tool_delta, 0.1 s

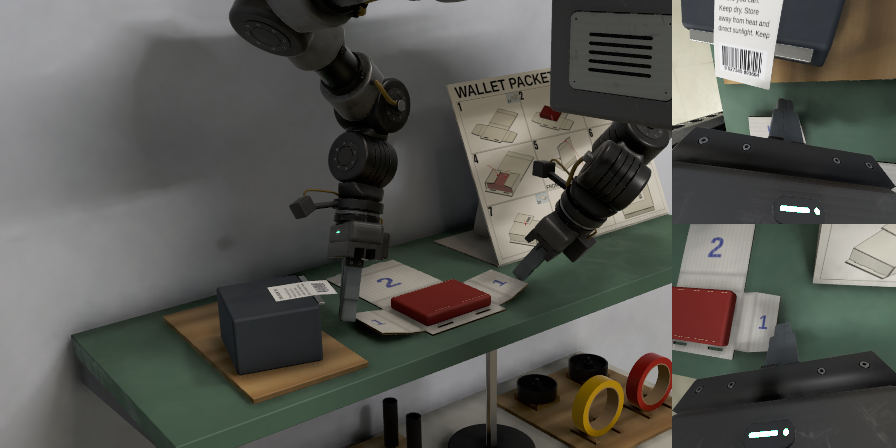R 254 478 1229, -49 78 39, 63 0 78, 0. L -10 477 1101, -16 92 -37, -26 32 91, 0. Camera 505, -2 30 95, 100 5 0

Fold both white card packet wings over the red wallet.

R498500503500500500501 L499502503500500500500
